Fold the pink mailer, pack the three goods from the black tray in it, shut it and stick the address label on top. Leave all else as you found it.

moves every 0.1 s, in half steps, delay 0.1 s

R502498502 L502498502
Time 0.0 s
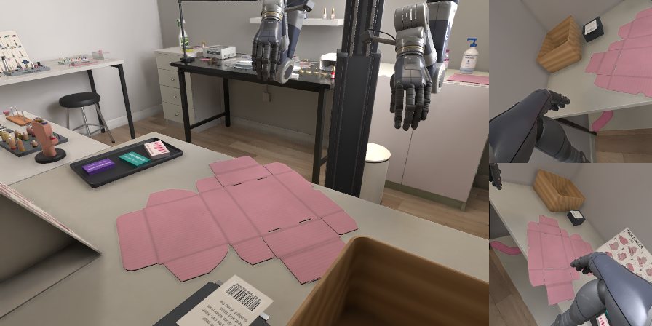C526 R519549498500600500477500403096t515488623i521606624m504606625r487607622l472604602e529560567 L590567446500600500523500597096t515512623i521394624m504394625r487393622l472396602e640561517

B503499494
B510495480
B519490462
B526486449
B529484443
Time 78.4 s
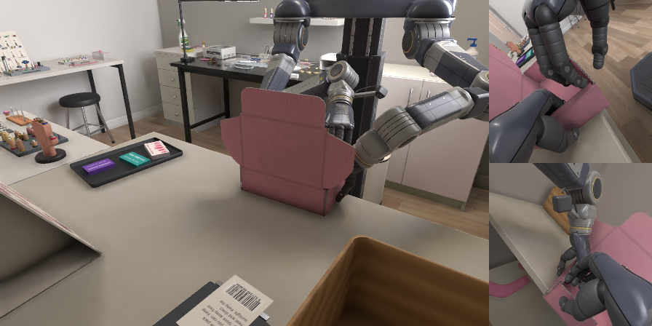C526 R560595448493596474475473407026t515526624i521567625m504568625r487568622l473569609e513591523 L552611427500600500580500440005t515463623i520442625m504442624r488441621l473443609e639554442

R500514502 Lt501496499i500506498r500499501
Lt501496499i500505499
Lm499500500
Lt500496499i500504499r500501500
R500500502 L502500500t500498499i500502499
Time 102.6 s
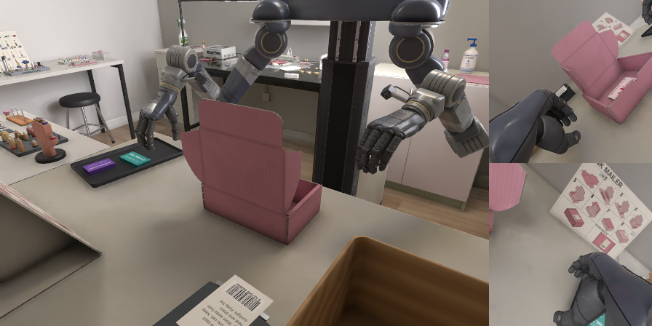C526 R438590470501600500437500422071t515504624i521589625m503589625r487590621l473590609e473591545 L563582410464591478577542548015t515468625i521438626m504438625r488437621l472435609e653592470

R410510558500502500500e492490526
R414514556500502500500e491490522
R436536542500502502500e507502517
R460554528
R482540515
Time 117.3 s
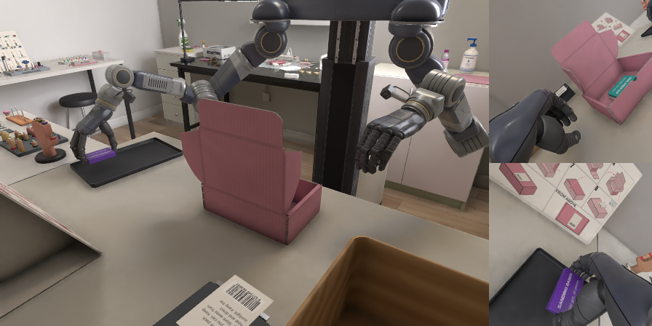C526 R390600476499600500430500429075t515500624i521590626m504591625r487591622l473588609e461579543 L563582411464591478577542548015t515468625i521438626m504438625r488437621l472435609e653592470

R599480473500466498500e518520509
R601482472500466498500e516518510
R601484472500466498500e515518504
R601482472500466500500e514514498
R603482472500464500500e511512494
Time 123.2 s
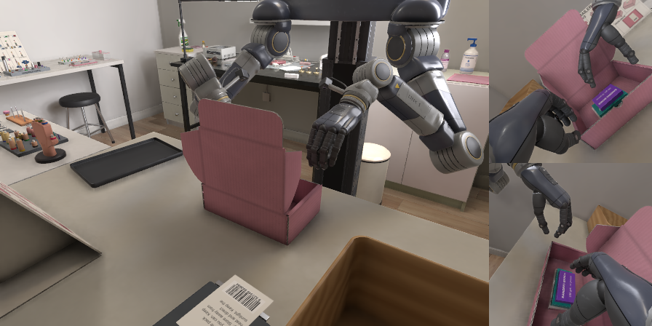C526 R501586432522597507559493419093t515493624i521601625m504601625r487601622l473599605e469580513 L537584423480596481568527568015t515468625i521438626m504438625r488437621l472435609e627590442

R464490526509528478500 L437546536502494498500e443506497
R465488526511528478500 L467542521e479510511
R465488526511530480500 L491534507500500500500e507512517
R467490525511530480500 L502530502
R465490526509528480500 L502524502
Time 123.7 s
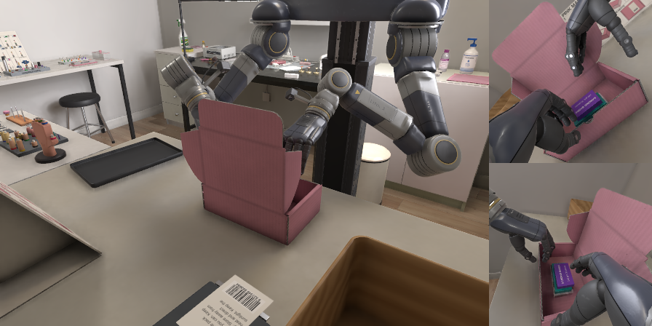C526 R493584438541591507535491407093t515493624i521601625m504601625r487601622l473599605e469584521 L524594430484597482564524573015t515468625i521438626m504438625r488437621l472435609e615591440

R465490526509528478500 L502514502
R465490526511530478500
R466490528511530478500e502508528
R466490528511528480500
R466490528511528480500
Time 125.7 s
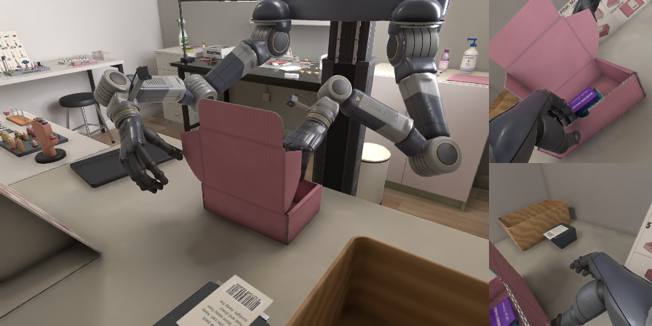C526 R458581411571570493486505401093t515493624i521601625m504601625r487601622l473599605e463566505 L524598430484597482564524573015t515468625i521438626m504438625r488437621l472435609e617593442

hold
hold
R504498501 L504500499
R504498501
hold
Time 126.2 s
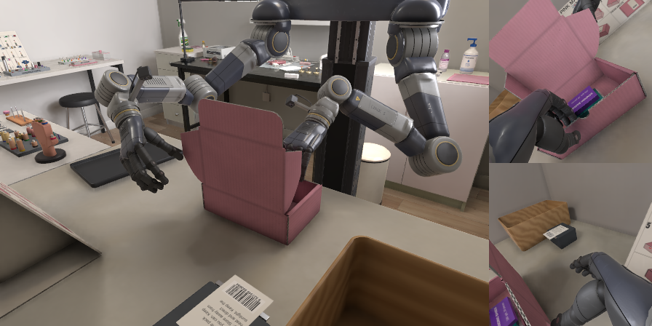C526 R458581411571570493485505401093t515493624i521601625m504601625r487601622l473599605e463566505 L525598430484597482564524573015t515468625i521438626m504438625r488437621l472435609e617593442

hold
R505498503t500506500i500494500m500494500r500494500l500495503 Lt500494500i500506500m500505500r500504500l500505500
R505498507498500502500t500512500i500488500m500488500r500488500l500491504
R505498509t500512500m500488500r500488500 Lt500494500i500507500m500505500r500504500l500505500
R505496509498500502500t500503500i500499500m500499500r500495500l500497501 Lt500495500i500507500m500506500r500504500l501505500
R505496509t500513500i500494500m500496500r500497500l500498501 L502498500t500495500i500506500m500505500r500504500l500505500
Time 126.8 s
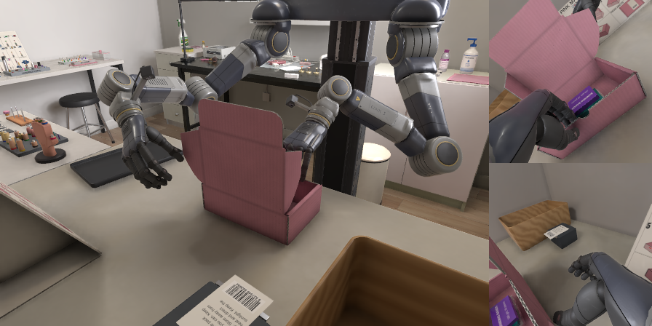C526 R459581413570571492485504401070t515505625i521590626m504589625r487590622l473591609e463568506 L525598430484597482564524573004t515462625i521444626m504443626r488441621l472440609e617593442

R504498510498500500500t500505500i500498500m500498500 Lt500495500i500502499m500506500r500504500l500505500
R504498510498500500500t501516499i500491500m500494500 Lt501489496i499509496m500502498r500509500l500507500
R505496509498500502500t500495500i500500499m500499500 L502502502t502478490i499514494m500504497
R508496511496500503500i500501500 L502510502t504468483i498518491m500506495
R510496515496500503500 L502516500i499516492m500505497r500504498
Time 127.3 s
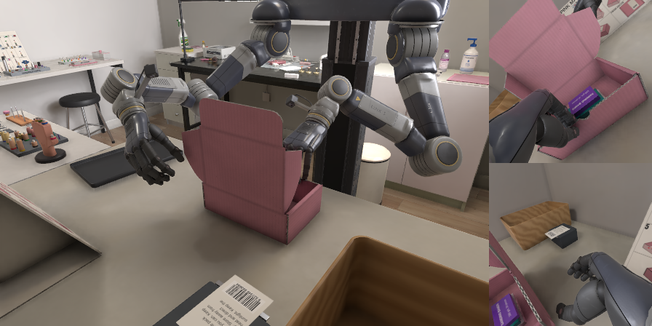C526 R459580415569572491485502401058t515513625i521585625m504587625r487588622l473590609e463570509 L525598430484597482564524573000t515461625i521448626m504448624r488449622l472449609e617593442

R520494525496500503500 Lt504470484r501505497
R533492533496498503500e503528534 L498512502t502471486i492517492r501506497l500502499
R541490532498496500500 Li490518492
R548484525500494498500
R555480514502492498500t503498499 L499510496i499518492l502501500
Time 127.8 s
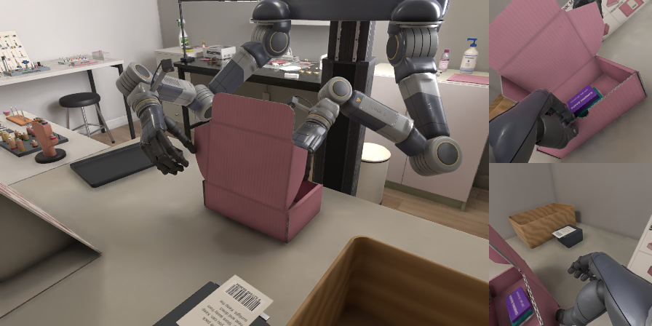C526 R467578422568573489487498401065t512508625i521588626m504587625r487588622l473590609e464576516 L525599430484597481565525572000t515459624i521447626m503447624r487448622l471450609e618593443

R555478504501492496500 L497512494
R554476494499492494500t505497500 L495512493
R550478486499492496500t506498500 L495512493
R536486484498496500500t507499501 L495512495
R522494484494500503500 Lt502472486i495519491r501506497
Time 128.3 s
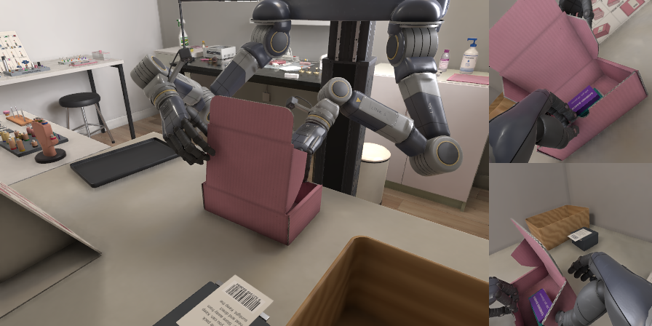C526 R480573422570571495494498400067t513505624i521588626m504587625r487588622l473590609e466578514 L524599429484597481564525572000t516459624i525447626m503448624r487449622l473450609e618593443

R509500491t505501500 L498512498
R503500495t504501500
R502500498500500500500t502502500
Li500519491r502507497l501501499
R504500501498498500500
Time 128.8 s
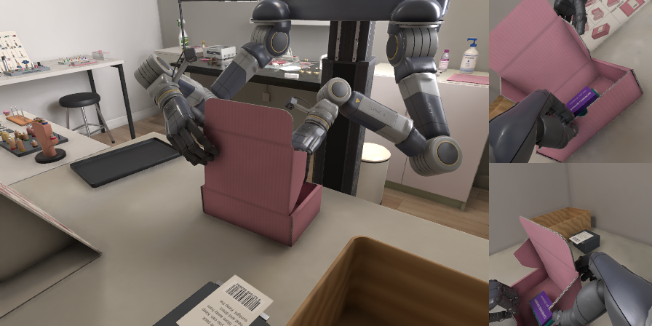C526 R482572420569572493494496400068t517505624i521588626m504587625r487588622l473590609e467578513 L524599429484597481565525572000t515458623i520446626m503447624r487449622l472450609e617593443

R509500509489494506500t500502501
R515502518480490513500 Lt502474488
R517504522476490516500t499502500
R517506522474490516500t499501500r500497500l500498500
R517510522474494518500t499507500i500496500m500498500r500495500l500495500
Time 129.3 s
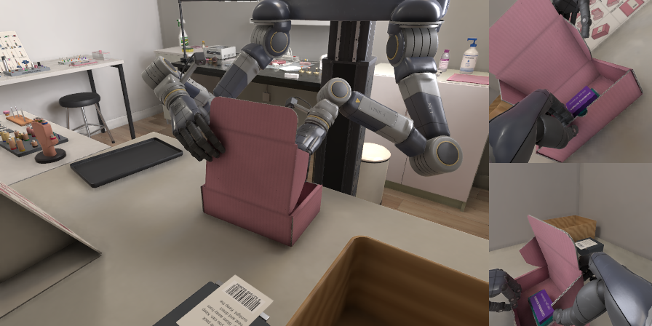C526 R484573423563576486502480402067t517506625i521589626m504587625r487588622l473590609e469582516 L524599429484597481565525572000t515458623i518446626m503447624r488449622l472450609e617593443

R518514524474498518500e526536538
R518518524474498518500r500497500 L500510498
R516518526476498518500m500499500r500498500l500499500 L499510496
R514518526489496520500t501503500m500499500 L499510494t501474487m501505498r501507496l501500500
R511516529502496524500t501502500
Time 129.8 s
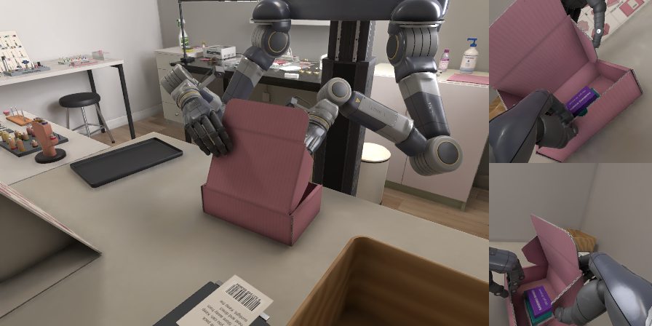C526 R488577429550581469510459409062t515510625i520590625m504585625r487583622l473585609e477592526 L524599429484597481565525572000t515458623i518446626m503447624r488449622l472451609e617593443

R507516529510494527500t501500500i501496500 L497510494
R507516529514494526500t501498500m500501500
R503510518509498517500t500498500i500497500 L499510494
Rt499496499m500502500r500506500l500506500 Ll500501500
R500502502502498502500i500495500m500502500
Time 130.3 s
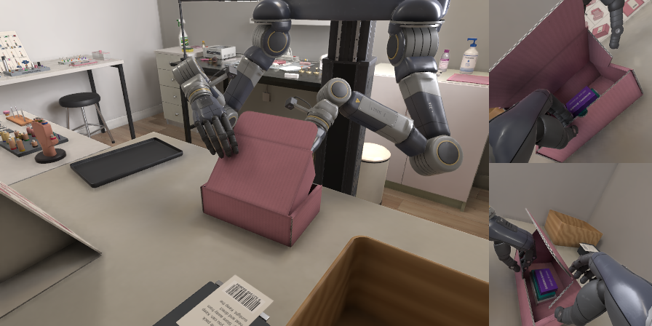C526 R489581436533591476520468407064t516509625i521591625m504586625r487582622l473584609e477593529 L524599429484597482565524572000t515458623i518446626m504447625r488449622l472450609e617593442

Rt499497500
Ri500493501
Rt500496500i500496501m500504500r500504500l500503499 Lt500480492i502515494m500503499r501505497
R493502507502498502500t500489500i500506501m500512500r500511500l499510496 L501504496500494500500t500493498i501505499m500501500r500502499
R486502514505494503500t500483499i500515499m500518500r500518500l499515493 L502500500500492500500t500501500i499499500m500499500r500499500l500499500
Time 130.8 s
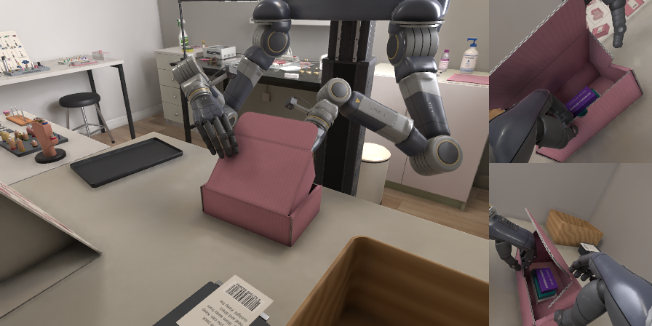C526 R488581436533592477521469407071t515505624i521591625m504589625r487590622l473591609e476592528 L524599428484597482565524572000t515459623i519446626m504447625r488449621l471450609e617593442

R488500512505492503500t500485499i500514498m500515500 L502496502500492500500t500502500i498498500m500498500r500498500l500498500
R495498507503492504500i500509498 L505490503500492500500t500503499i499497499m500497499r500497500l499497500
R499498506503494506500 L507474507t500503500i499495500m500496500r500496500l500496500
R499498506505494505500i501500500 L512460512t500513500i500488499m500488500r501488500l500482500
R499498506505492505500i500497501 L546468525500506500500t500520501i502482500m500481501r500479500l501480501e525500502
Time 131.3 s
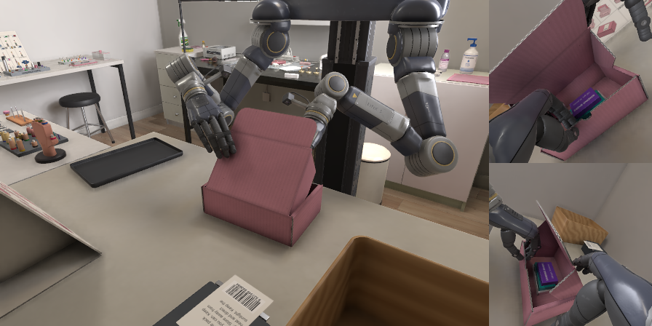C526 R485581439531594483528474408096t515488623i521610623m504606625r487606622l472605602e474590528 L524595429485597481561524576005t515463623i517442626m504443625r487444622l471446609e614592441

R499498504505492505500i500496501 L584484534500510500500t500526501i502479500m500478501r500477500l500474501e571514529
R499498504503492506500i500495501 L599488509504510497500t500528501i503474500m500477501r500475500l499473499e591512539
R499500506503492506500i500493502 L598486477507510495500t500527500i502472500m500475500r500473500l498474495e592498534
R497504507505492507500i500492502 L597486457511510490500t500521499i502477499m500477500r500476500l500479493e592486530
R499510508507494509500i500492503 L589486446510508488500t500515498m500481499r500484499l502488494e575476517
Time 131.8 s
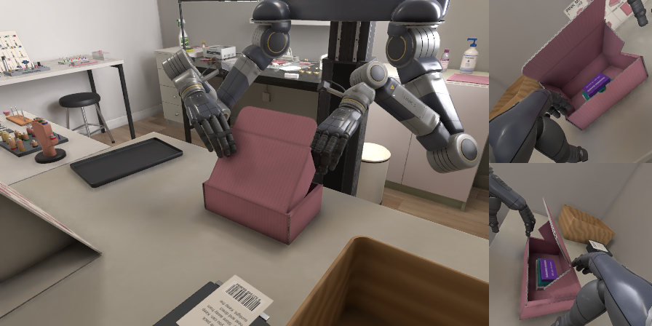C526 R484581440527595488536478409096t515488623i521607623m504606625r487606622l472605602e471588527 L547590430486598485567520571081t515501625i520403626m504408626r487407623l470406608e631593448

R504516512508494511500i500490503 L552478431512508486500i501494498r500491499l501491495e536456460
R506520511508494513500i500490503 L511470425516510485500e497438415
R504522510508494513500i500490503 L493476453511508490500
R503524508508494513500i500490503 L496490486r500499500
R505524509508494515500i500492502
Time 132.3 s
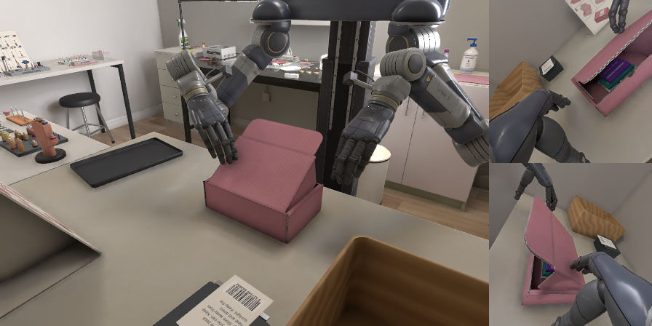C526 R485586442517598496543489411096t515488623i521600626m504606625r487606622l472605602e469586526 L556585414496600497574505567096t515512623i521397625m504393625r487394622l472398603e640582439

R507524507509496517500 L501498504
R505526503508496515500i499495500
R502526502508496515500i499499500 L492500503l500498499
R500520500 L459500521502500498500
R498514500503500504500i499500500e496496503 L421502537l500498499
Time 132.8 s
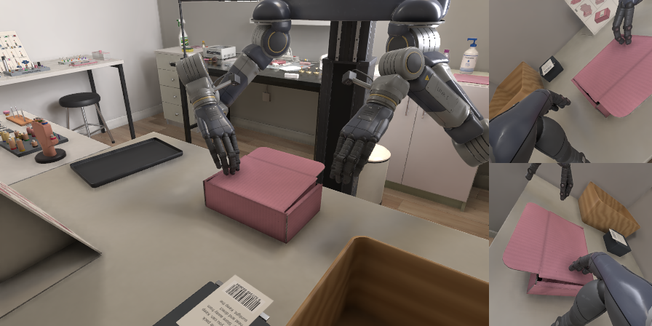C526 R485592443504600503548501412096t515488623i521596627m504606625r487606622l472605602e469586525 L555584415496600496574505567096t515512623i521397625m504393625r487393622l472397603e639582438

L401500544502500498500
Ri500504499 L401500544
Ri501509498 L403504543502500500500e403476464
Ri501509498 L406510545502500500500e405478476
L408514547e409482490
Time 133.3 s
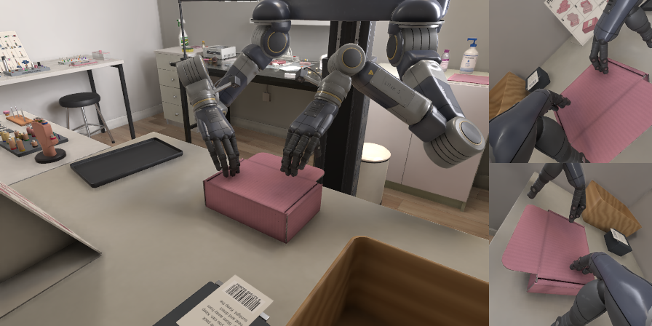C526 R485593443504600503548501412096t515488623i521602625m505607625r487606622l472605602e468585526 L528585427499600499574502567096t515512623i521397625m504393625r487393622l472396602e615576425

Ri500502499 L414518544
Rm498499501 L442524531
L472524516500500500500
L493514505
L500504502
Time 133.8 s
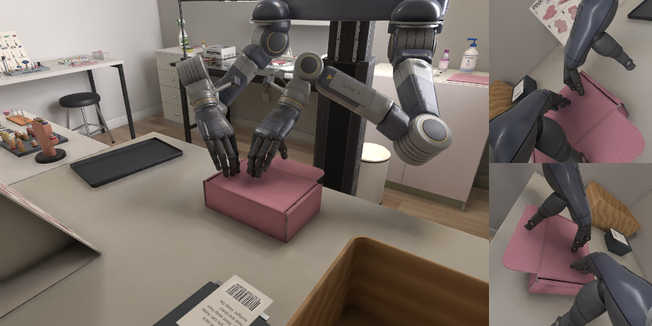C526 R485593443504600503548501412096t515488623i521602626m505607625r487606622l472605602e468585526 L512591435499600499574501568096t515512623i521397625m504393625r487393622l472396602e597574425

hold
hold
hold
Rm498498501
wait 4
L508502511498508502500
Rm498498501 L513506520496516503500
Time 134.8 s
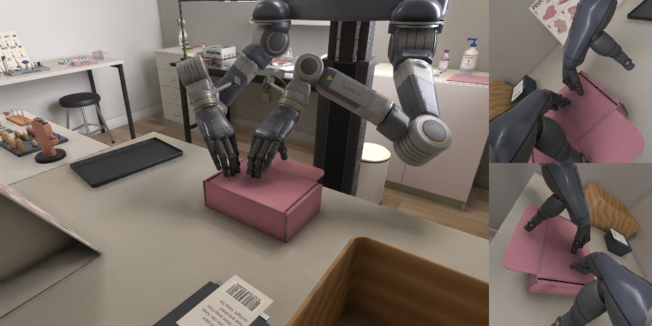C526 R485593443504600503548501412096t515488623i521602626m504607625r487606622l472605602e468585526 L512591435499600499574502567096t515512623i521397625m504393625r487393622l472396602e597574425

L511512517491514509500
L507516509487508518500
L507516507485506523500
L505518507483506523500
L507520509483506523500e557532528
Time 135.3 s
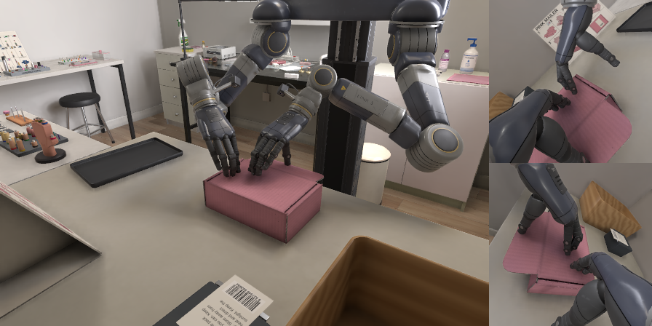C526 R485593443504600503548501412096t515488623i521602626m504607625r487606622l472605602e468585526 L513594438484598488579520558096t515512623i521397625m504393625r487393622l472396602e607581429

L510520513485508523500e561528531
L513518516487508518500
L513514518488506516500t501501500
L508516513492504513500
R498502500 L503518504496504511500
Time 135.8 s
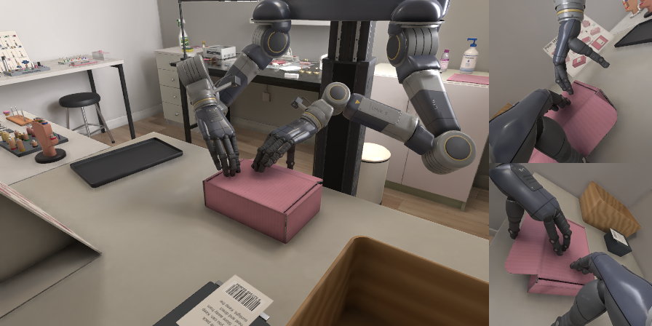C526 R485593443504600503548500412096t515488623i521602626m503607625r487606622l472605602e468585526 L516598442467592478577540549096t515514622i521397625m504393625r487393622l472396602e621588437

R498488498 L500512500497502505500
R493474491504500497500m499497500 Lt499497501
R470480464502492488500m501500499
R449496433503484477500 Li500497499
R456506412503482479500m502502500
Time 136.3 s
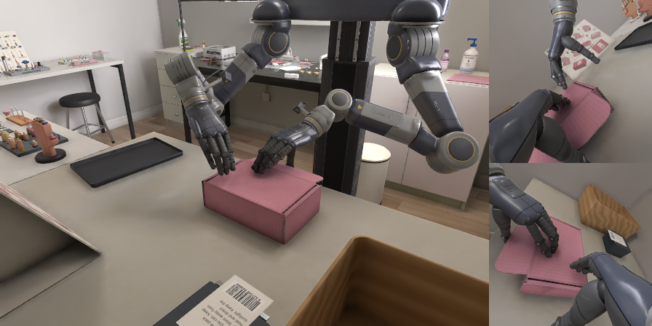C526 R480590438510599505552499415096t515488623i521602626m503605625r487606622l472605602e466581522 L516600442464590477577543548096t515513623i521396625m504393625r487393622l472396602e625589440

R477516406500484488500 Li500497499
R504538422499488494500 L502500502t499498500
R522556446 Li500501500m500501500
R525544476498498502500
R520522501 Lt500501500
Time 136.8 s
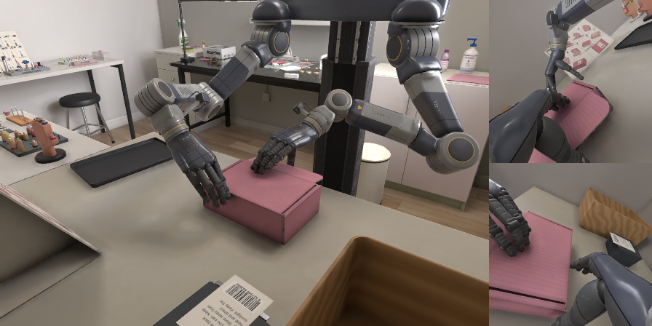C526 R479599417519598509561495421096t515488623i521602626m504606626r487606622l472605602e467572504 L516600442464590477577543548096t515510623i521394624m504393625r487393622l472396602e625589440

R511506508 Lt500502500
Ri501505499 Lm501501500
hold
Ri502505498 Lt501499501m501501501
R502500502 Lt501498501m500501501
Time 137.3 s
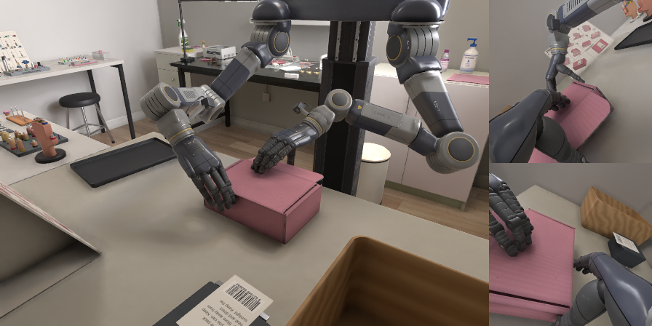C526 R481600418518598508561495421096t515488623i520605624m504606626r487606622l472605602e468574505 L516600442464590477577543548096t515514622i521394624m504394625r487393622l472396602e625589440

hold
R500500502 Lt500497501
hold
R500500502i501500500
Ri501499500 Lt499498501
hold
Ri501498501 Lt499497501
Ri501496502
Ri501495502
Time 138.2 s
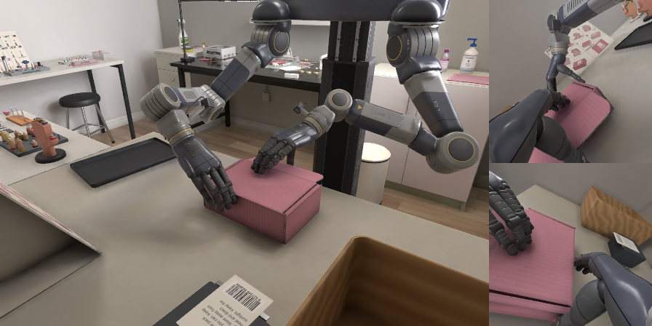C526 R481601418518598508561495421096t515488623i521607623m504606626r487606622l472605602e468574505 L516600442464590477577543548096t515513623i521394624m504393626r487393622l472396602e625589440

Lm500502500
Ri501494501 Lt499497501
Ri501494501
Ri501494502
Ri501494502
Ri501493502
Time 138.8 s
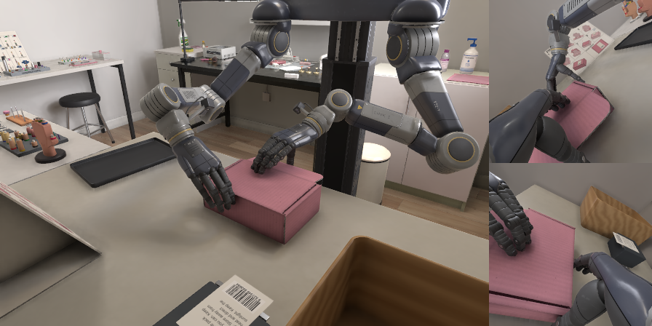C526 R481601418518598508561495421096t515488623i521603625m504606626r487606622l472605602e468574505 L516600442464590477577543548096t515513623i521394624m504394625r487393622l472396602e625589440

Ri501491502
Ri501491502 Lm499502500
Ri501491502
Ri501491502
hold
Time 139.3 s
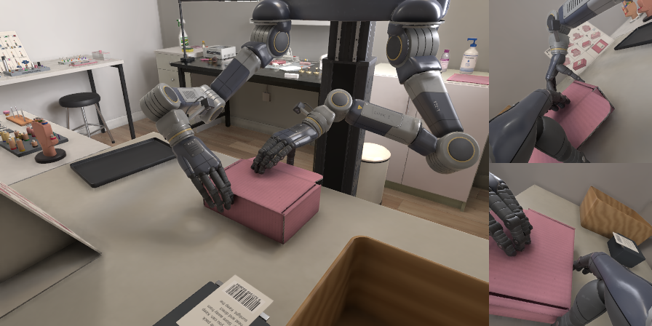C526 R481601418518598507561495421096t515487623i520597626m504606626r487606622l472605602e468574505 L516600442464590477577543547096t515512623i521394624m504394625r487393622l472396602e625589440

Lm500501500
Ri502495501
Ri502496501
Ri502497501 Lt499496501
Ri502498501
Rt500501500i502499500
Ri502499500 Lt500498501
Ri502501499
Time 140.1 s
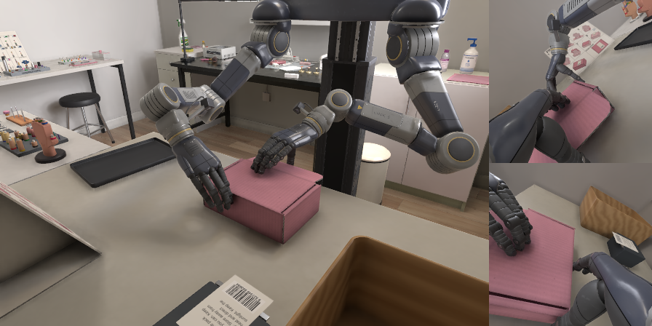C526 R480601418518598507561495421096t515488623i520596627m504606626r487606622l472605602e468574505 L516600442464590477577543548096t515511623i521394624m504394625r487393622l472396602e625589440

Lm500500501
Ri502500500 Lt500497501
Ri502498501
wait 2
Ri502500500
Ri503501500
Lt499497501m500501500
hold
Ri502501499
Ri502502499
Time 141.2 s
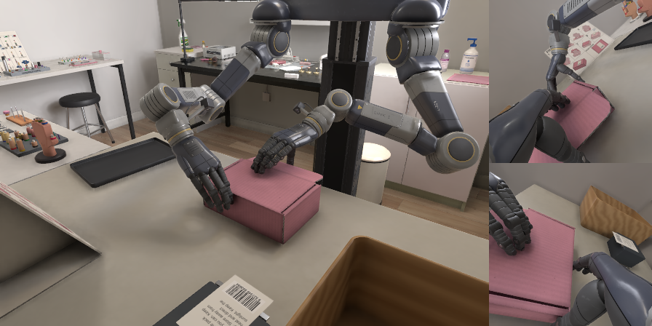C526 R480601418518598508561495421096t515488623i521598626m504606626r487606622l472605602e468574505 L516600442464590477577543548096t515513623i521394624m504394625r487393622l472396602e625589440

hold
Lt500496501
Ri502500500
Ri502499501
Ri502498501
Lt499499500
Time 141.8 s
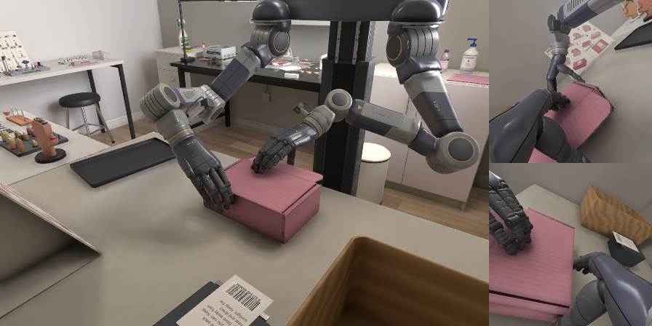C526 R480601418518598508561495421096t515488623i521599626m504606626r487606622l472605602e468574505 L516600442464590477577543548096t516511623i521394624m504394625r487393622l472396602e625590440

Ri501497501
hold
Ri501498500 Lt499499500
hold
Ri502500500
Ri501498501
Ri501497501 Lt499498500
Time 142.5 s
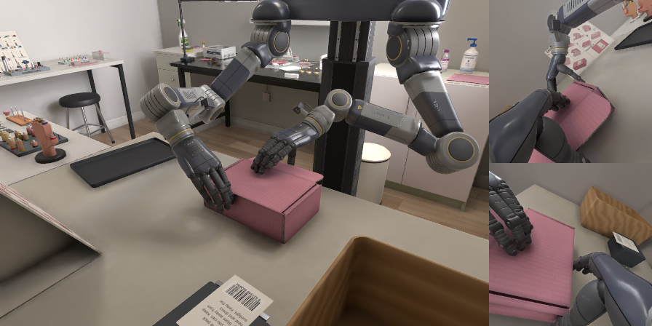C526 R481601418518598508561495421096t515488623i521597626m504606626r487606622l472605602e468574505 L516600442464590477577543548096t515511623i521394624m504394625r487393622l472396602e625590440

Ri501499500 Lm501500500
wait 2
Ri502501500 Lt500498500m499500500
hold
Ri501500500 Lt500499500
Ri501498501
hold
Ri501498500
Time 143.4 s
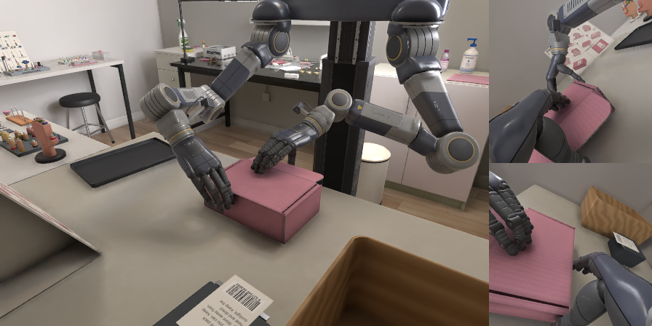C526 R481601418518598508561495421096t515488623i521598626m504606626r487606622l472605602e468574505 L516600442464590477577543548096t515508623i521394624m504394625r487393622l472396602e625589440

Ri501500500
Ri501501499
hold
Lm501500500
Ri501498501
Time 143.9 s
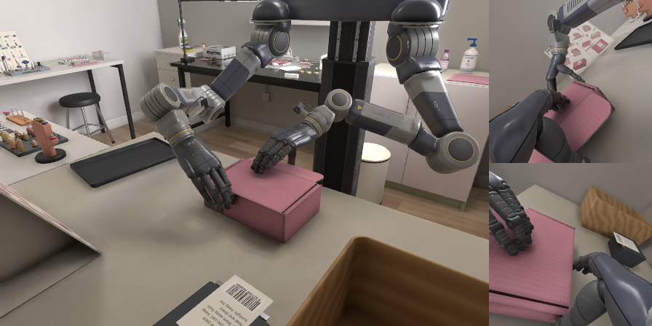C526 R481601418518598508561495421096t515488623i521598626m504606626r487606622l472605602e468574505 L516600442464590477577543548096t516508623i521394624m504394625r487393622l472396602e625589440

hold
Ri501497501
Ri501500500
hold
hold
hold
Lm499500500
Lm499501501
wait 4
Ri500501500
hold
R503500506500500500500 L500498500496506511500m500501500
R504498510500502500500i501501499 L496496503491512522500
R504498510500502500500 L492492501493520523500
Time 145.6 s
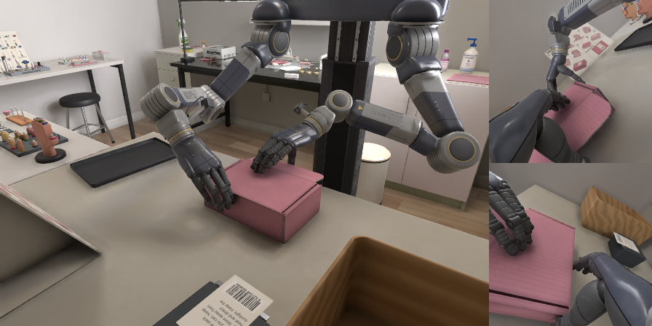C526 R481601418518598508561495421096t515488623i520599626m504606626r487606622l472605602e468574505 L515600442460589476576546546096t516509623i521394624m504394626r487393622l472396602e627589440

R505500507 L490486500501526520500m500499499
Ri503497501 L489484496507530517500
Ri503495502 L487482496508532513500
R507500505500498500500i504493503 L487480494506534511500
R507502507e496498503 L485478494504534512500t496497500
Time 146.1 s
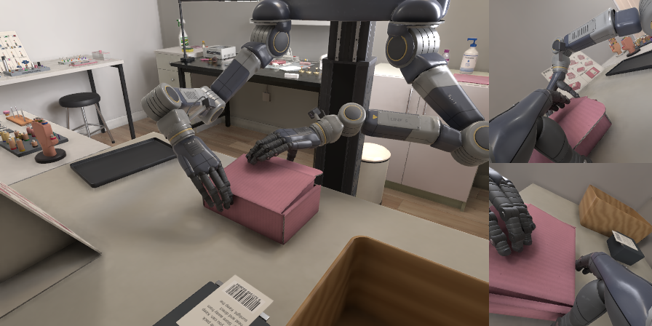C526 R481601419518598507559495419096t515488623i517601625m504606626r487606622l472605602e468575506 L512596443441580490576559528096t518510622i521394624m504394625r487393622l472396602e638581436

Ri505494501 L484474490502532512500
R505504507i505494501 L482470487498528510500t495498500
R505506507i506497501 L481468483495518505500t494499500
R507506505i506497501 L481470481494506501500
R507506505i507496502 L486480488494500499500
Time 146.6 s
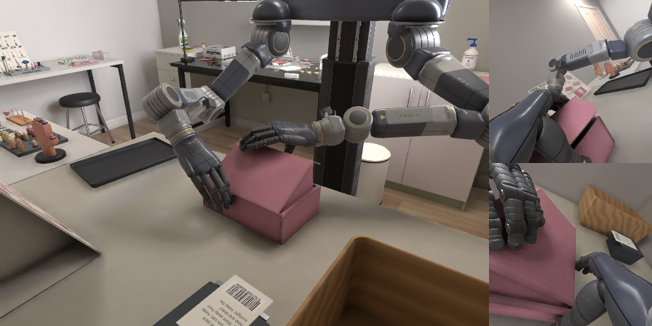C526 R481601419518598507558495419096t515488623i518600625m504606626r487606622l472605602e468575507 L508588442434575506575565509096t517509622i521393623m504393625r487393622l472396602e637563424

Ri507494502
Ri507494502 Li501503501
Ri506494501
Li500504501
Ri505496501
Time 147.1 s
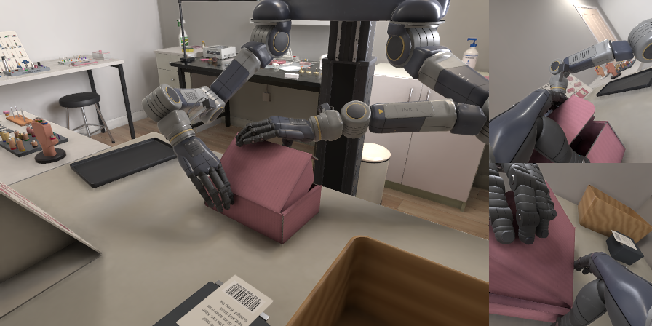C526 R481601419519598506558494419096t515488623i521599626m504606626r487606622l472605602e468575507 L506586440434575503575565508096t515509622i521392623m504393625r487393622l472396602e635561422

Ri505496501 Li500506502
Ri505495501 Li500507502
Ri504494501 Li500509503
Ri504493502 Li500512504
Ri504494502 Lt498499501i500513504
Ri503494502 Li500514504
